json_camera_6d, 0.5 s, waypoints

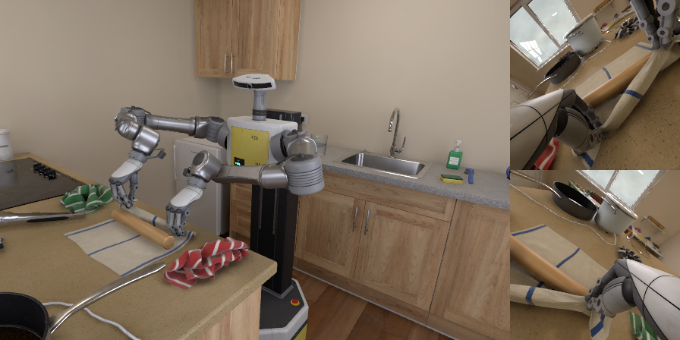R -435 112 1041, -1 95 32, -61 25 -75, 0, tips 18 46 135, 27 56 136, 6 53 135, -11 51 132. L -248 195 985, -6 97 25, 54 -18 82, 0, tips 18 -45 133, 24 -60 135, 7 -61 135, -11 -56 132. Base. Camera 1400, 4 -96 -28
{"right": {"position": [-0.435, 0.112, 1.041], "rotation": [0.794, 0.197, -0.575, -0.608, 0.246, -0.755], "gripper": 0.000, "thumb": [0.018, 0.046, 0.135], "index": [0.027, 0.056, 0.136], "middle": [0.006, 0.053, 0.135], "ring": [-0.011, 0.051, 0.132]}, "left": {"position": [-0.248, 0.195, 0.985], "rotation": [-0.840, -0.184, 0.511, 0.540, -0.184, 0.821], "gripper": 0.000, "thumb": [0.018, -0.045, 0.133], "index": [0.024, -0.060, 0.135], "middle": [0.007, -0.061, 0.135], "ring": [-0.011, -0.056, 0.132]}, "base": [0.000, 0.000, 0.000]}

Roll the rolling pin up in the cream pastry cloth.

{"right": {"position": [-0.435, 0.112, 1.041], "rotation": [0.794, 0.198, -0.575, -0.608, 0.246, -0.755], "gripper": 0.000, "thumb": [0.023, 0.086, 0.112], "index": [0.018, 0.030, 0.124], "middle": [0.005, 0.043, 0.129], "ring": [-0.011, 0.051, 0.132]}, "left": {"position": [-0.249, 0.176, 0.972], "rotation": [-0.829, -0.187, 0.528, 0.557, -0.187, 0.809], "gripper": 0.000, "thumb": [0.018, -0.053, 0.130], "index": [0.023, -0.053, 0.132], "middle": [0.007, -0.056, 0.133], "ring": [-0.011, -0.055, 0.132]}, "base": [0.000, 0.000, 0.000]}
